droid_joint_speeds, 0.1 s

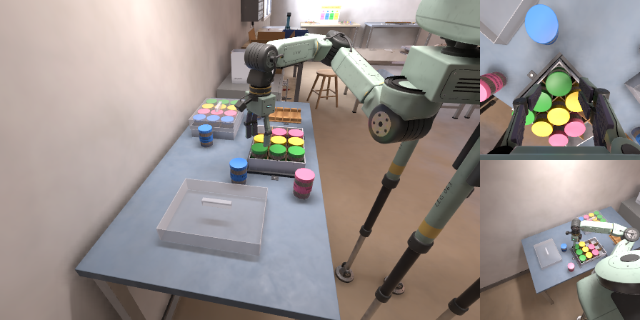R joints 67 109 -75 121 -66 92 11, 609 -12 122, -1 -1 -100, 73 -69 0, 66. Torso joints 597. Base. Camera 526 656 506, 18 -80 -58, -98 -21 -1

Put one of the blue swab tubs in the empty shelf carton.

[-0.68, 0.11, -0.20, -0.37, 0.00, -0.07, 0.27, 0.45, 0.000, 0.000, 0.000, 0.00]
